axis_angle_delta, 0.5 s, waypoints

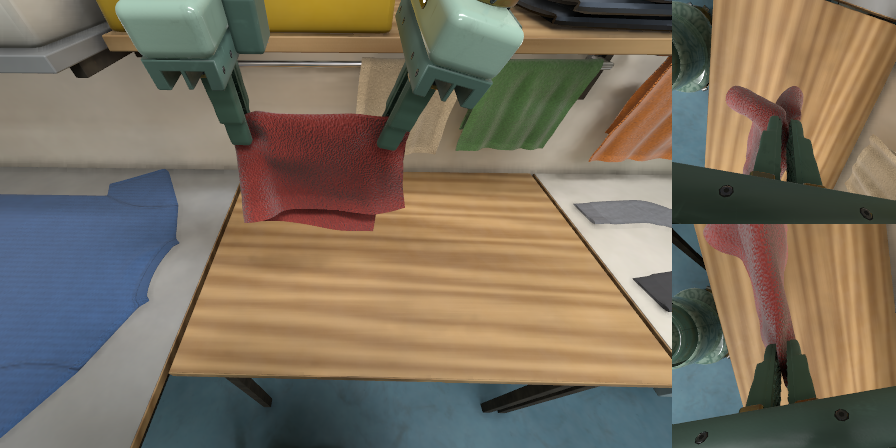R 435 -55 391, 19 25 -95, 98 -1 20, 8. L 441 98 392, 18 0 -98, 98 -2 18, 7. Base. Head 0 48. Camera 185 0 528, 67 0 -74, 0 -100 0

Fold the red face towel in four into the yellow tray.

right position: 0.0 0.0 4.9; rotation: -0.13 -0.67 0.73 0.3; gripper: 0.6
left position: 0.0 0.0 4.9; rotation: -0.17 -0.47 0.87 0.3; gripper: 0.4
